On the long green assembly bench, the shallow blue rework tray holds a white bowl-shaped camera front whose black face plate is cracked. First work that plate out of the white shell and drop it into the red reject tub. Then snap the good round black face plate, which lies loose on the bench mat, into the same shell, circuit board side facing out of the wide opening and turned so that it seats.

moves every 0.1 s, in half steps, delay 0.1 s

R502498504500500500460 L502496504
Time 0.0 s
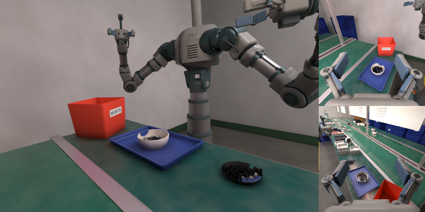C512 R457450464520506402403491479096e448519548 L555468366404507526527508596096e626527398

R501502497502502499460 L498500505
R502510490507506497460 L492508506
R504524476515510493470 L484520509499502498500
R508536459520514491500 L475530513500502496500
R508548446527520488500 L468542517499502494500
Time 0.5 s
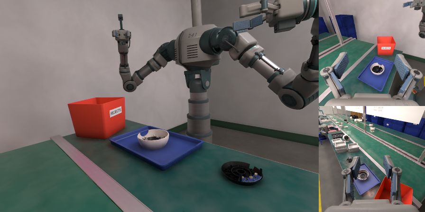C512 R458455458514515402401497485052e446518547 L551473367404508527528507596096e626529400

R511560438534524482500 L463552519499504494500
R513564432536526482500e483476438 L459556521499504494500
R514564430538528483500e487478418 L459556521499502494500
R512564431538528483500 L459556521499502492500
R514564430538528483500 L461554520499504492500
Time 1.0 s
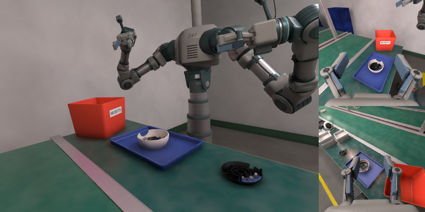C512 R461473439497546411402514511052e443511530 L540488372406514530531506595096e624534405

R517566431538528483500 L460554523499504494500
R520566434538526483500 L459556521499504494500
R526566437538526483500e511468418 L459556521499504492500
R532566439538526483500e503448428 L459556521499502492500
R535566442536526483500e499434435 L460556523499502492500
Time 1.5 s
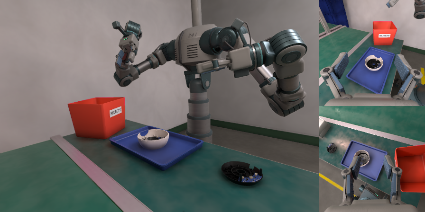C512 R467491420488575435411520540052e445502508 L528504377408520533535504594096e621538410

R539566445538528483500e504430432 L460556523499502494500
R541566446538528483500e519440426 L459554521499504494500
R541566446537526481500e532452422 L459556521499504492500
R541566446536526482500e549472419 L458556519499502492500
R541566446536526482500e558476419 L458554519499502494500
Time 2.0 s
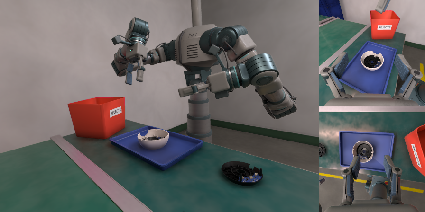C512 R477511404489594469428514567052e451489489 L517521381410526536538502593096e617541412

R542572452534524482500e561482426 L461554520499502494500
R540578462531522486500e564494433 L462556522499502494500
R536584473525518488500e559500447 L462556522499502494500
R532590483519514489500e552514461 L462556522
R526586490512510492500 L465552520499500498500
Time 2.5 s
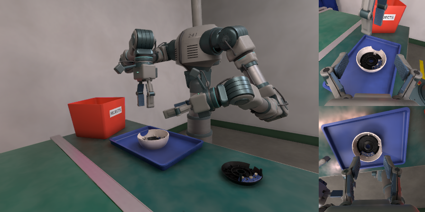C512 R487533394498600497443501582052e466487473 L505537386413530538540500592096e611545415

R524580494506506495500 L469546519499500498500
R518560496 L475534513
R513540499 L484522509
R509520500 L493510508
hold
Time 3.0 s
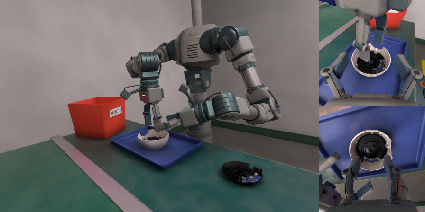C512 R491548393500600500445500584052e472494471 L500546389413531538540500592096e608547418

hold
R499496503
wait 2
R500494504 L502494504
L502492504
R500494504
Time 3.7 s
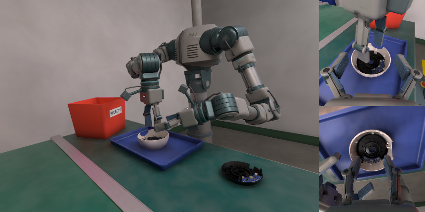C512 R491548393500600500445500583052e472494471 L500545389413531538540500592096e608547418

hold
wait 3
R502498504 L497500503500502500500
R502500504 L492502506
R499508503500502500500 L484506509500502500500
R499516503 L479510512
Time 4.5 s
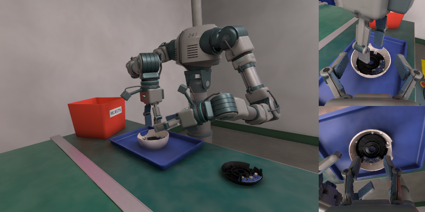C512 R491549393500600500445500584052e472494471 L498546389413531539541500591096e606547417

R501524502500504500500 L474514514500504500500
R501530502500504500500 L472514515
R499534503500504500500 L475516513498504501500
R499532503 L483518510
R502526504 L488518508
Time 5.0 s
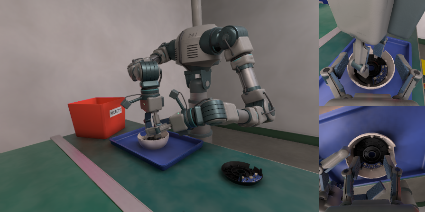C512 R490557392500600500448500585052e475498471 L492551392414530542544500590096e601548417

R502522504 L494520505
R501518502498502501500 L499518503499500498500
R499512503 L501516502
R499508503 L501520502
R499506503 L501522502
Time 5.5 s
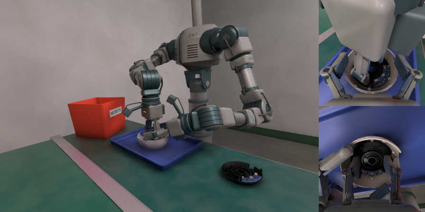C512 R491562393499600500449500586052e476500471 L490554393414530542544500590096e600549418

hold
hold
R498506501502500499490 L501524502
R500506500502500499490 L501528502
R499506503502500499490
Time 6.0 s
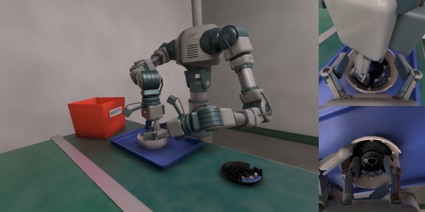C512 R491562393499600499449500586049e477499471 L490554393414529542544500590096e600549418

R499508503501500497460
R498508501502500499490
R499508503502500499490 L502528504
R499500503502500499490
R499492503
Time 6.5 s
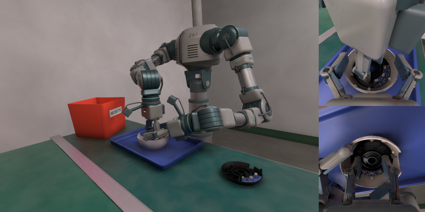C512 R491562393500600499449500586044e476499471 L490554393414529542544500590096e600549418

R499482503
R501476502
R501474502
R501474502500500500500
hold
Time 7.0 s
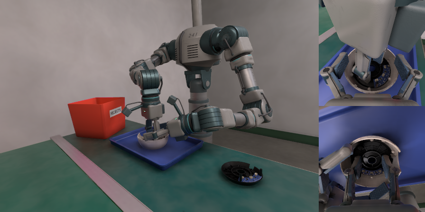C512 R491562393500600500449500586044e476499471 L490554393414529542544500590096e600549418

hold
R498474501 L502530504
R498472501
R498470501
R500468500
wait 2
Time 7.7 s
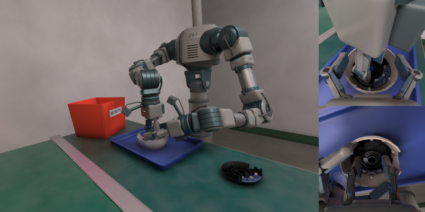C512 R490561393500600500449500586044e475499471 L490554393414529542544500590096e600549418

hold
R499488503500500500466
hold
hold
R499500498
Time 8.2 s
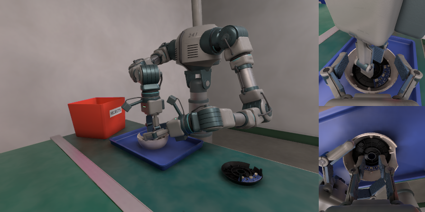C512 R491558393500600500449500586015e475498471 L490554393414529542544500590096e600549418

hold
hold
L499500498500500500500
hold
hold
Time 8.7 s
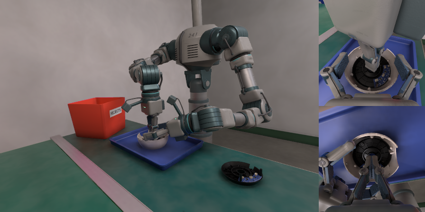C512 R491558393500600500449500586000e475498471 L490554392414528542544500590096e600549418

L502502504
hold
R502498504500500500520
hold
hold
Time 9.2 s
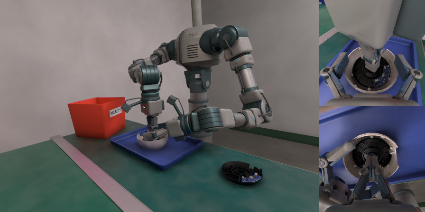C512 R491558392500600500449500586006e475498471 L490554392414528542544500590096e600549418

hold
hold
R499496503500502500500 L502500504
R501494502499506498500 L502498504
R503490503500510496500 L502492504
R503488503501518493500 L503484503499498498500
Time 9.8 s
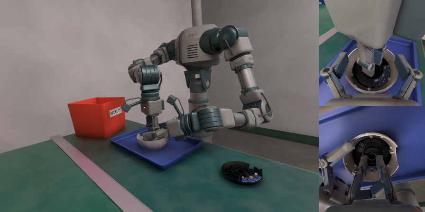C512 R491558392501600500451500587020e475498471 L490554392414529542544500590096e600549418

R503484503502526490500 L509476500499494498500
R506480504501532488500 L520474500500488500500
R506478504501534488500 L530476498499482498500
R508478503501534488500 L535480495499478498500
R507478501503536488500 L536486497497478499500
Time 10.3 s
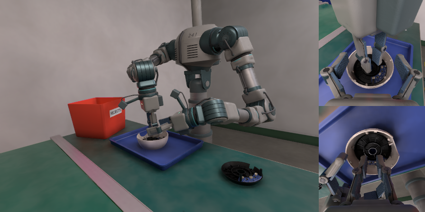C512 R492553392511599500476502597020e473498472 L495548391410530533534500594096e608548422

R507478501503536488500 L531490497499480498500
R505478502501536488500 L523492498499484498500
R505478502501534488500 L513496500500490500500
R505480502501530488500 L505498502
R505484502502524490500 L501496502
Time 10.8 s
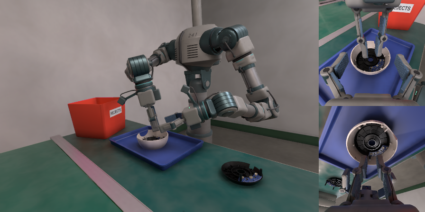C512 R493548392522598497509501600020e471499474 L501547391407531519520500598096e614548428

R503490503501516493500
R502494504500510496500
R502494504
hold
hold
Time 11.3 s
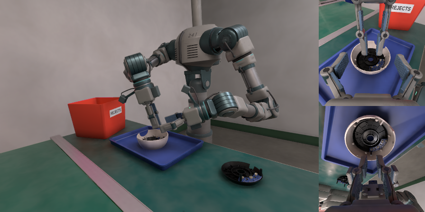C512 R494546392526596495521500598020e470499475 L501547390407531519520500598096e614548428

hold
hold
hold
R502498504
L500498504
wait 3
R503506501 L490504502499500498483
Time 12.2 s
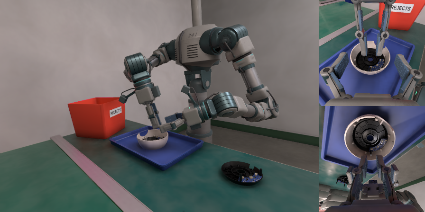C512 R494547392526597495520500598020e470499475 L501547391407531519520500598096e614548428

R506518499 L480510505
R507528497 L473516503
R507530497 L471522504
R509526500 L480522505
R507520501 L494522505e487506510
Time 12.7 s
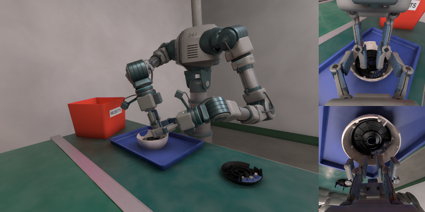C512 R496554391526596495520500598020e473502474 L495552391407532519521500598079e609549428

R505516502 L501522502
R505516502 L501520502
R504514500 L501524502
R503510501 L503528501
R500504500 L503526501
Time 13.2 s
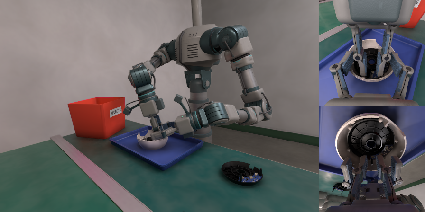C512 R497558391526597495520500598020e475503473 L494555391407530519520501598079e607550429

hold
hold
R500498500
R500498500500500500480
L503524501
L503526501
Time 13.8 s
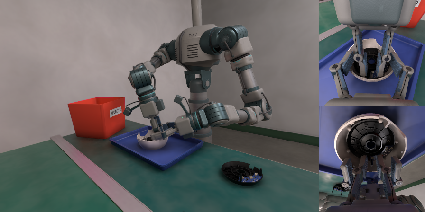C512 R497559391525597495520500598009e476503473 L494555391407530519520500598079e607550429

hold
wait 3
R498494501 L504526500
R495490502
R493486503 L507526501
R493484503
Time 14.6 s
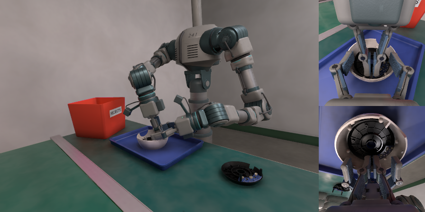C512 R497559391525597494520500598004e475504473 L494555391407530519520500598079e608550429

R491480504
R491478504
R491476504
L507526501498500496500
hold
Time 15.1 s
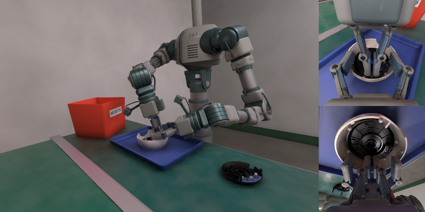C512 R497559391525597495520500598004e475504474 L494555391406530519520500598079e608550430

hold
R493476503
R495474502
R496474502 L505526502
R496472502
R498472501
R498470501
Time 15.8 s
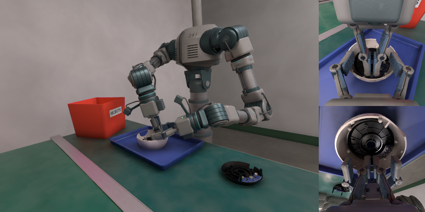C512 R497558391524597495521500598004e475503474 L494555391406530519520500598079e608550430

hold
hold
hold
R498482501
R500488500 L503524501
R501492502
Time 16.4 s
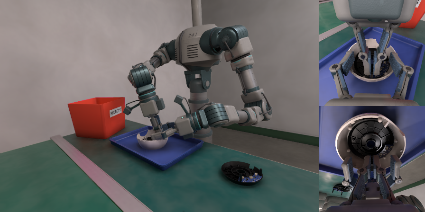C512 R497558391525597495521500598004e475503473 L494555391406530519520501598079e608550430

R501494502
R502496504 L502524499
R501496506
L504524498
hold
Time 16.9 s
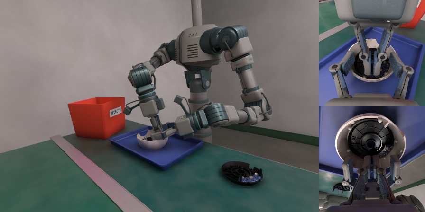C512 R497558391525597494521501598004e475503474 L494555391406530519520500598079e607550429

hold
R501496508 L504524498
R502496510
R501496513 L503524497
hold
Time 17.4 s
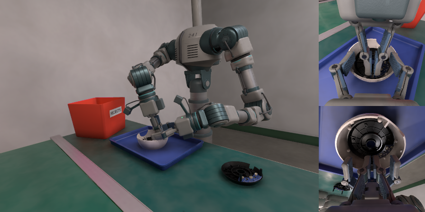C512 R497558391525597493521501598004e474504475 L494555391406530519520500598078e607550429

hold
hold
R501496508504498498510 L505524498498500496516
R501492506
R500486504503498501500 L504522500
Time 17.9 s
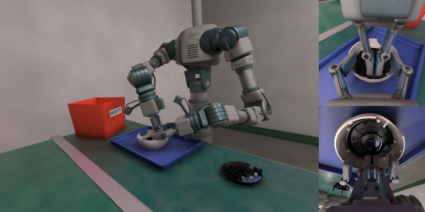C512 R497558392526596494521501598009e474504475 L494555390406530519520501598080e607550429

R499482498501496502500
R498482496499486503500 L505514502
R496484500498478505500 L506508504
R492488501498468510500 L506500504
R491494504497460512500 L504494505
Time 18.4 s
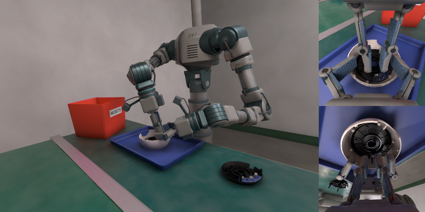C512 R496554392523597497508502600016e474500473 L494556390407531519520501598090e608550429

R489496505496458511500 L502488504
R489496505496458511500 L501482506
R489496505497458512500 L501482506500496500500
R490498507497456512500 L501486506500492500500
R490498507496456511500 L501490506500488500500
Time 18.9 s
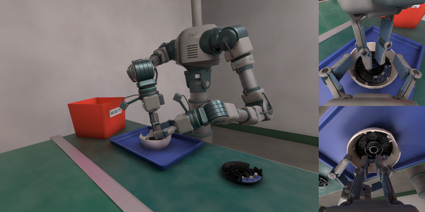C512 R494554392512599501469503595016e474497471 L494553391407532517518501598095e608550430

R490498507496458511500 L502492505500486500500
R489496505496460511500 L502494505500484500500
R489496505496462511500 L503494507500484500500
R493496503497472508500 L502496505500488500500
R495498504498482505500 L502496504498492501500
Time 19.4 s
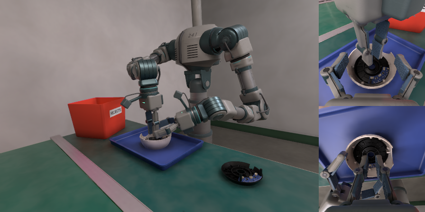C512 R491554393502600500436501576016e473494471 L495552392405532505505500600096e609551438

hold
hold
R501498502500500500500
hold
hold
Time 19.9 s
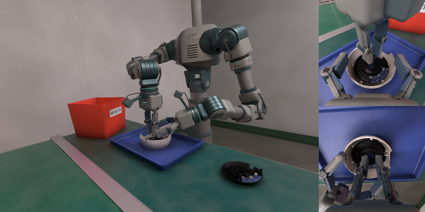C512 R490554393500600500431500573016e473494471 L495552392405532502502501600096e609551439

R502498504500498500534 L501502502500496500500
R505500502500496500500 L501508502500490500500
R511510500500490500500 L500512504500490500500
R513518499498484501500 L500516504500492500500
R510524498498486501500 L501518502
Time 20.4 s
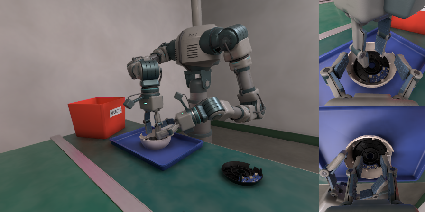C512 R492556392500600500427500569050e475495470 L495554392405531497497500600096e608552444

R506528499 L501524502
R503526501 L501528502
R501522502 L501530502
R502514504
R502506505 L501530502
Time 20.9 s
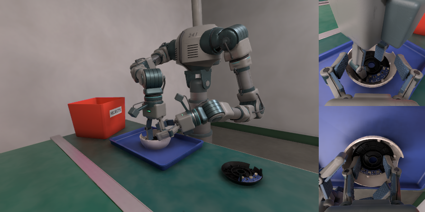C512 R493562392499600500424500565050e477498470 L495554392404529496495500600096e608551444

R503504507e502512504
R505504506502498499500
hold
hold
R505504506502498499496
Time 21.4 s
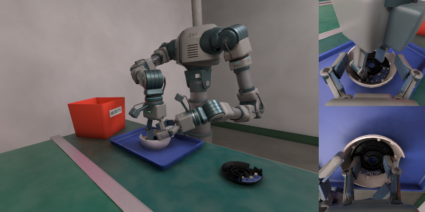C512 R493562393500600499424500565050e477499471 L495554392404529496495500600096e608551444

R504504509
R505504511
hold
hold
R502504510504498498490
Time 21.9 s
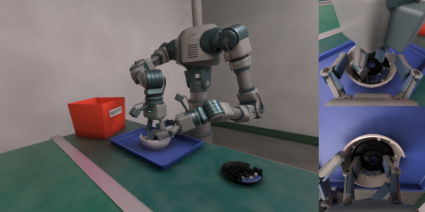C512 R493562393499600498424501565049e476499471 L495554392404529495495500600096e608551444

R501504506504498498490
R501504506504498498490
R501502506 L500532500
R505502506504496498460
R506500508502496499490
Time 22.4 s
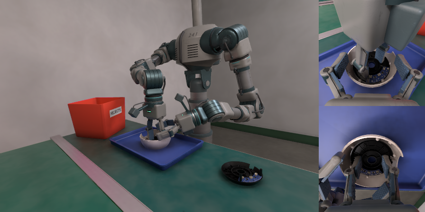C512 R493562393499600499425500566044e476499471 L495554392404529495495500600096e608551444

R506496508502496499490
R506490508504496498490
R509486509 L497532499
R509480509
R509476509
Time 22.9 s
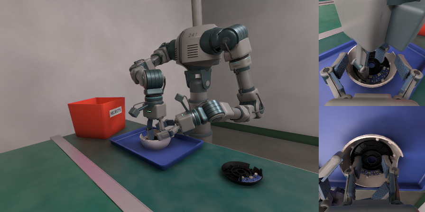C512 R493562393499600498425500566043e475499471 L495554392404529495495500600096e608551444

R509472509
R509470509
R508468507
hold
R507468506501498497500
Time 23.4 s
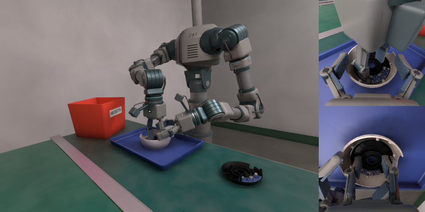C512 R493562393499600499425499566043e475499472 L495554392404529496495500600096e608551444

hold
hold
R509468505 L498534496
R509466505
R510466507
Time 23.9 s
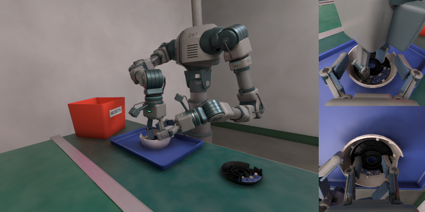C512 R493562394499600499425499566043e475499472 L495554392404529496496499600096e608551444

R510464507
R511462504 L498536495
R511462504
hold
hold
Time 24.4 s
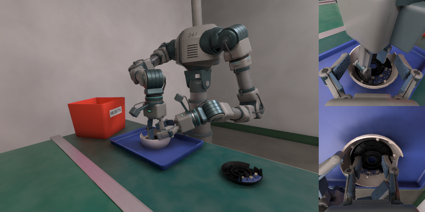C512 R493562394499600500425499566043e475499472 L494554392404529496496499600096e608551444

hold
R506462499
R505462498
R505462498
L501530506
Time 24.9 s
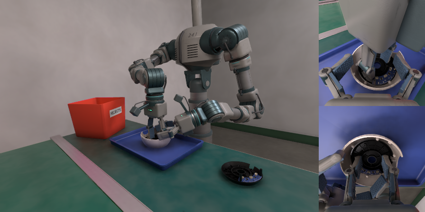C512 R494559395499600501425498566036e474498472 L494555391405530494494502600094e608551444

R504474498497498497490
R499498498499498498466
hold
R500500500502500499500
hold
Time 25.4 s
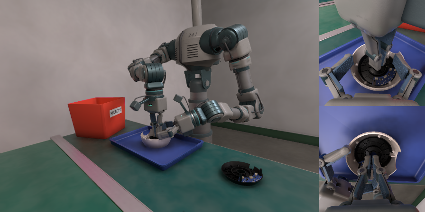C512 R494557395500600500424500565000e474497472 L494555391405530494495504600094e608551444

hold
L500500500500500500500
hold
hold
L501502502
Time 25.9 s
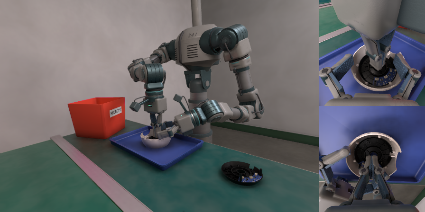C512 R494557394500600500424500565000e474497471 L494555391405530494495505600093e608551444

hold
R499498503500500500540 L501500502
R499496503500498500540 L501496502
R499492503500496500540 L502492504502502499500
R499490503500496500540 L502484504502504499500
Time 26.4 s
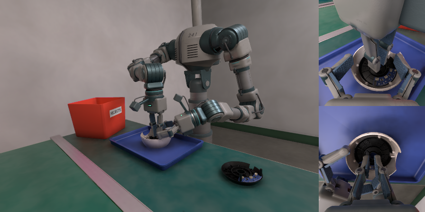C512 R494556394500600500423500564029e474497471 L494555391405530494495504600095e608551443

R497488503500496500500 L504480505502510499500
R497486503498494501500 L508484507504518498500
R497486503498494501500 L509488511504524500500
R497486503500494500500 L511490510504528500500
R497488503500494500500 L511492510505526498500
